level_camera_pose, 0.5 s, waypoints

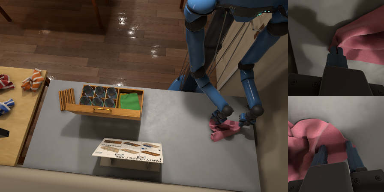R 539 1421 399, 0 100 0, -56 0 83, 43. L 715 1387 357, -4 99 -15, -96 0 27, 3. Base. Camera 2255, 0 92 39, 100 0 0
R635855350500600500444500583043 L679847339496599485404500527003 B500500500

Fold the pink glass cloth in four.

R635856350500600500444500583036 L679847339496599485404500527000
